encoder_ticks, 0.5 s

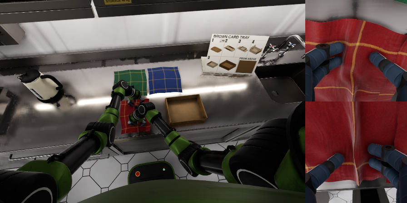R joints -29 4 81 37 -67 110, 433 44 17, 0 0 -100, -1 -100 0, 35, tips 0 -27 145, 12 25 146, -12 26 147. L joints -12 27 48 42 -71 88, 597 40 17, 1 0 -100, -1 -100 0, 39, tips 0 29 146, 12 -26 146, -12 -28 146. Torso joints 840. Base. Camera 97 -10 928, 48 -7 -88, -15 -99 0
1717,2094,2964,2470,1285,3303,35,0,-27,145,12,25,146,-12,26,147,1911,2359,2589,2525,1241,3051,39,0,29,146,12,-26,146,-12,-28,146,840,0,0,2048

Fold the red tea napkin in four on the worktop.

1716,2095,2960,2469,1287,3302,18,0,-18,145,12,16,146,-12,17,146,1912,2360,2580,2524,1245,3047,23,0,21,145,12,-18,147,-12,-20,146,840,0,0,2048
